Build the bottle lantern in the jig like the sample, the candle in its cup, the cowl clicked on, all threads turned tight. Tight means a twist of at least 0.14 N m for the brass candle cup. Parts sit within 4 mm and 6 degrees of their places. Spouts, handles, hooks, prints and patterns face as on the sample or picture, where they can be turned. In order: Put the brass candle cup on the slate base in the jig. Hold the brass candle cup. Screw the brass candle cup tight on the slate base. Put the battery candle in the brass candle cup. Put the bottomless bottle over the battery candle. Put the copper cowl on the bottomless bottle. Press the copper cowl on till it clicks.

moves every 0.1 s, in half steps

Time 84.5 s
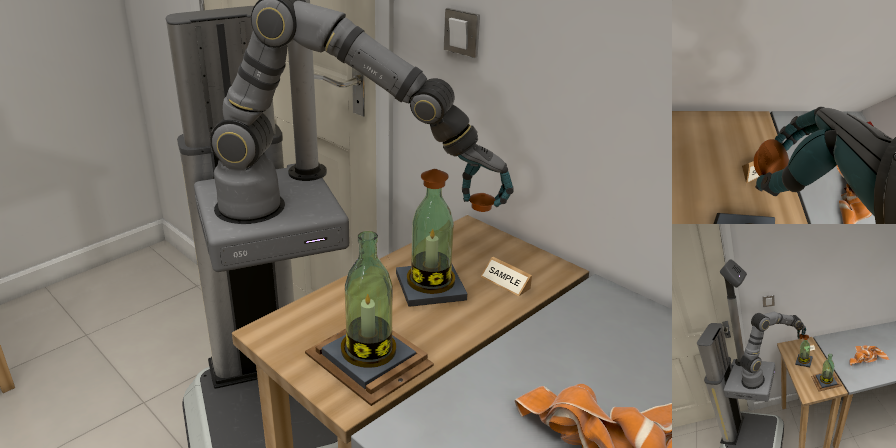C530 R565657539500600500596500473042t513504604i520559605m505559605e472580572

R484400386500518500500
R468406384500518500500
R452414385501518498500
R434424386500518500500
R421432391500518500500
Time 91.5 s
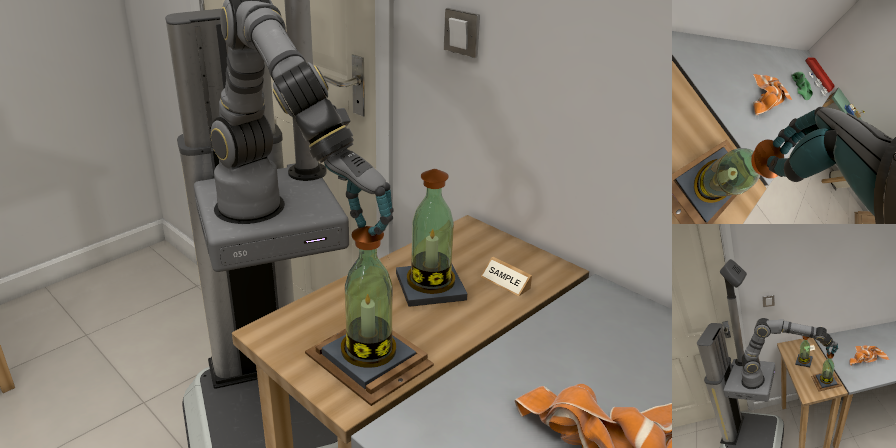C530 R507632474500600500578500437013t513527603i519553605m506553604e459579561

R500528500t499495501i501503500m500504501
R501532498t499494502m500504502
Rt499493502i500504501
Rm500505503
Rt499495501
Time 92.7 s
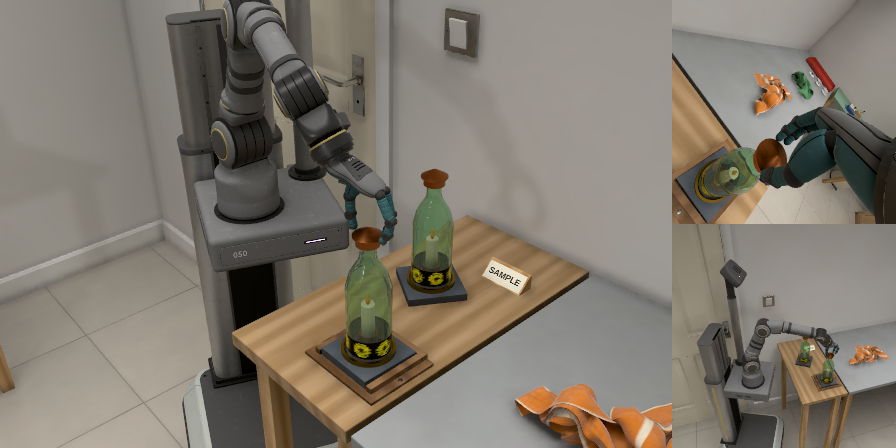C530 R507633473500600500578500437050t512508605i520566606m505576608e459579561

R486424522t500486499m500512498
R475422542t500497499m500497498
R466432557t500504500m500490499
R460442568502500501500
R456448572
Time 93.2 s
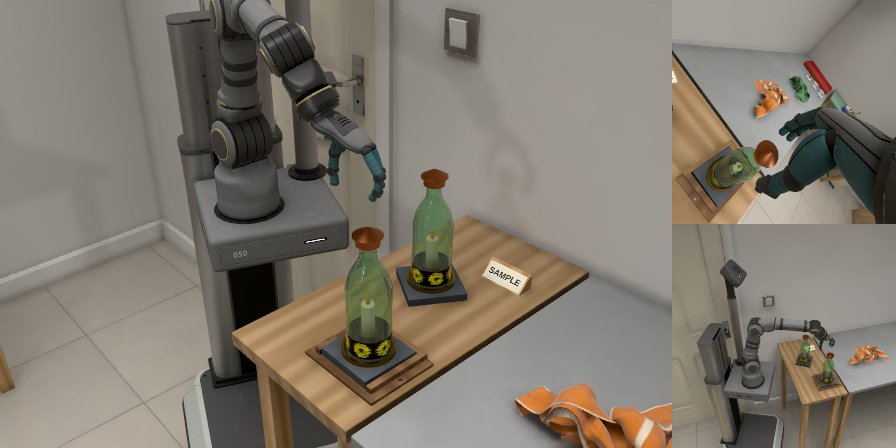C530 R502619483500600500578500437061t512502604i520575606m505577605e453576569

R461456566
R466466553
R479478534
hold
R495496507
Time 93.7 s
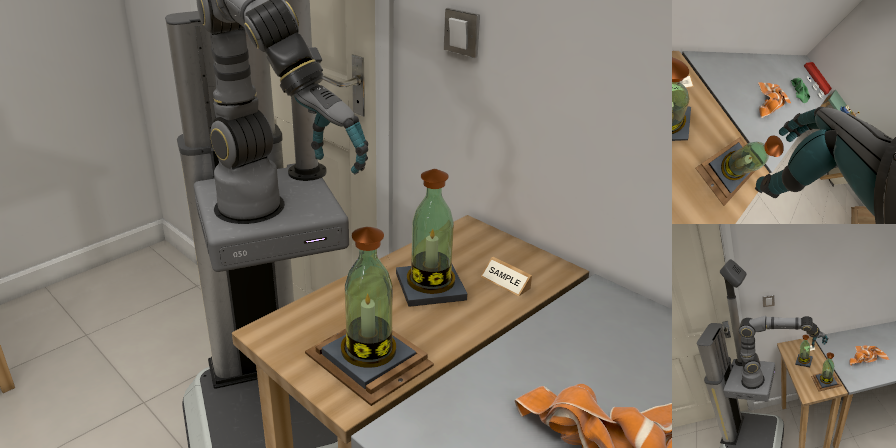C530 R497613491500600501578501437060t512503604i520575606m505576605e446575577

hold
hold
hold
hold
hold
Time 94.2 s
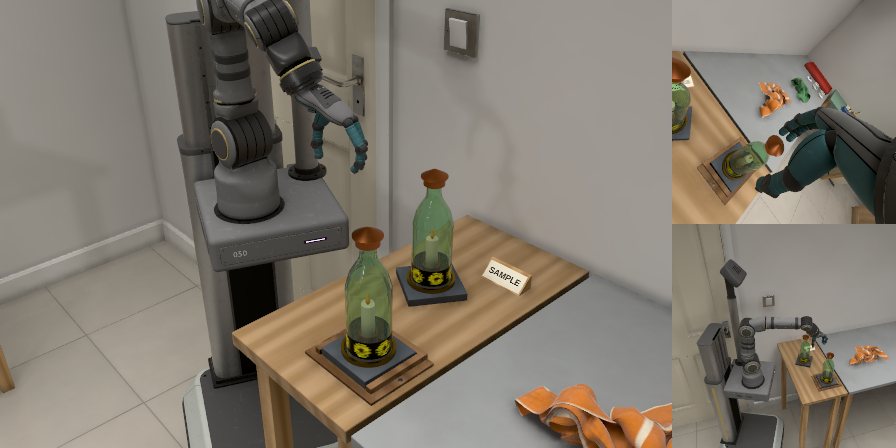C530 R497613492499600501578501437060t512503604i520575606m505576605e446575578

hold
R499500497
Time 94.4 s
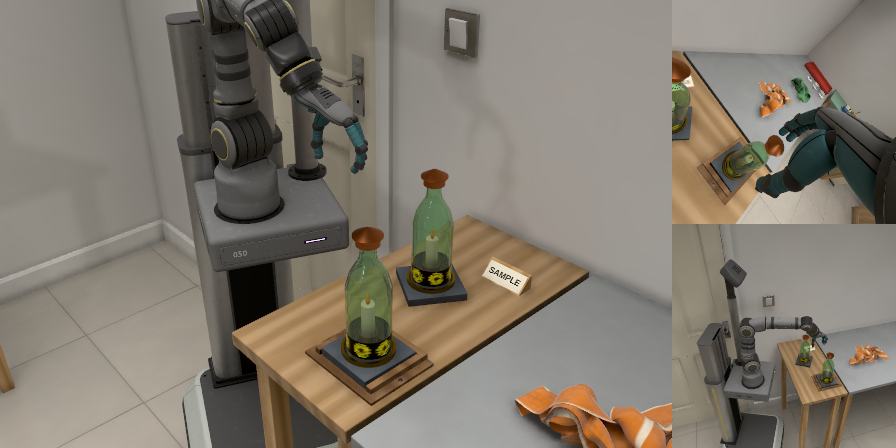C530 R497613492499600501578501437060t512503604i520575606m505576605e446575578

hold
hold
hold
hold
hold
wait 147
done
